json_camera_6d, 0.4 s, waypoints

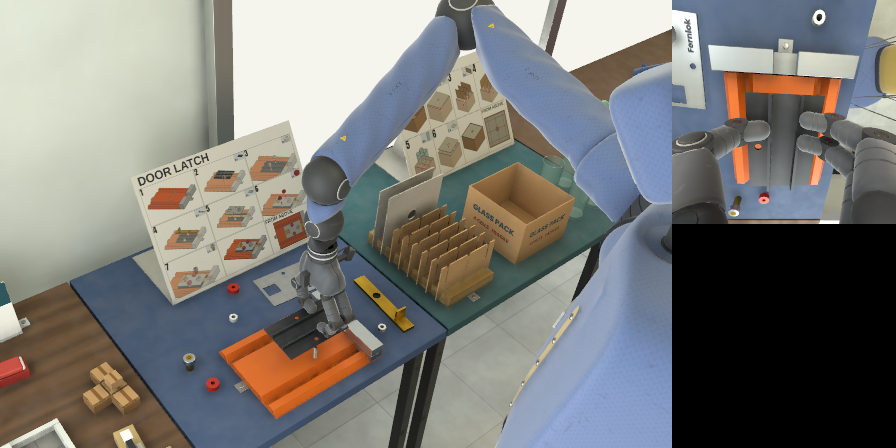R -35 199 1639, -5 78 62, 63 51 -59, 33, tips 0 -28 159, 15 27 160, -15 27 160. Base. Camera 1283, 7 -77 -64
{"arm": {"position": [-0.035, 0.199, 1.639], "rotation": [0.777, -0.364, 0.513, 0.628, 0.509, -0.589], "gripper": 0.033, "thumb": [0.000, -0.028, 0.159], "index": [0.015, 0.027, 0.160], "middle": [-0.015, 0.027, 0.160]}, "base": [0.000, 0.000, 0.000]}

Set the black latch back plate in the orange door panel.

{"arm": {"position": [-0.034, 0.209, 1.646], "rotation": [0.778, -0.365, 0.511, 0.627, 0.506, -0.593], "gripper": 0.018, "thumb": [0.000, -0.008, 0.147], "index": [0.015, 0.011, 0.153], "middle": [-0.015, 0.011, 0.153]}, "base": [0.000, 0.000, 0.000]}
